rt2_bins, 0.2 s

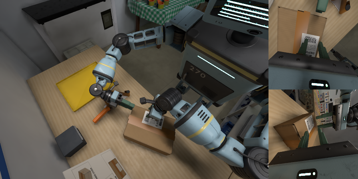R 473 -176 163, -45 85 -27, -14 24 96, 32. L 423 -85 165, 13 -24 -96, -89 -46 0, 35. Base. Camera 641 29 782, -35 -38 -85, -74 67 0

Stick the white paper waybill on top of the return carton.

0 126 98 148 126 128 127 138 103 143 148 128 127 128 135 128 128 128
